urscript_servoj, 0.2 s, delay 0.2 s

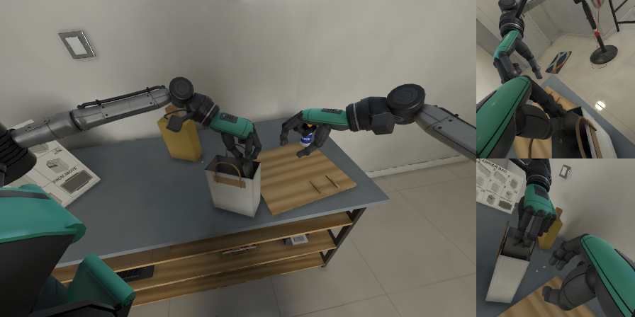R joints 83 19 -70 75 117 -55 -37, 522 124 235, -18 42 -89, 17 90 40, 34, tips 15 22 124, 24 71 125, 6 71 125, -10 40 66, -21 39 60. L joints 90 82 -82 113 125 -55 -48, 446 221 214, 2 -21 -98, -36 91 -20, 0, tips 15 -40 125, 24 -50 126, 6 -54 125, -10 -43 56, -22 -42 51. Torso joints 222. Base. Head 30 34. Camera 142 45 530, 63 42 -66, 50 -87 -8
servoj([1.4417, 0.3375, -1.2275, 1.3109, 2.0407, -0.9520, -0.6514]) # right
rq_move(164) # right
set_thumb([0.015, 0.022, 0.124]) # right
set_index([0.024, 0.071, 0.125]) # right
set_middle([0.006, 0.071, 0.125]) # right
set_ring([-0.010, 0.040, 0.066]) # right
set_little([-0.021, 0.039, 0.060]) # right
servoj([1.5725, 1.4341, -1.4301, 1.9804, 2.1881, -0.9628, -0.8389]) # left
rq_move(255) # left
set_thumb([0.015, -0.040, 0.125]) # left
set_index([0.024, -0.050, 0.126]) # left
set_middle([0.006, -0.054, 0.125]) # left
set_ring([-0.010, -0.043, 0.056]) # left
set_little([-0.022, -0.042, 0.051]) # left
set_torso([0.222])
set_base([0.000, 0.000, 0.0000])
set_head([0.5248, 0.5929])

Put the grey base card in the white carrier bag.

rq_move(165) # right
servoj([1.5323, 1.4200, -1.4472, 1.9832, 2.1677, -0.9121, -0.8575]) # left
set_thumb([0.019, -0.052, 0.121]) # left
set_index([0.023, -0.046, 0.124]) # left
set_middle([0.006, -0.051, 0.123]) # left
set_base([0.000, 0.000, 0.0001])
